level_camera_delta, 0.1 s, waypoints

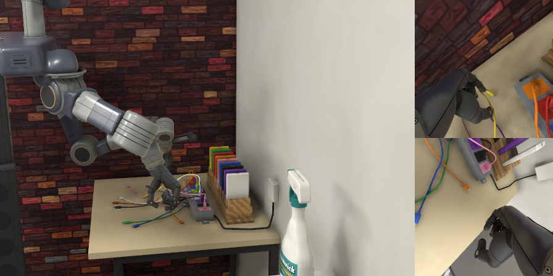R -146 647 1557, -21 89 -41, 87 36 33, 10, tips 18 29 106, 18 65 108, 6 43 74, -10 40 66, -21 39 60. L -162 683 1993, 0 100 0, 19 0 -98, 22, tips 15 -21 125, 15 -73 126, 6 -43 74, -10 -40 66, -22 -39 60. Base. Camera 739, 0 26 97, 100 1 0

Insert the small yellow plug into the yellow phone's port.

R501499499501500501499t499500500i500500499m501500500r500500500l499501500 L500477501500501500499t500500500i500500500m500500500r500500500l501500499 B499499500
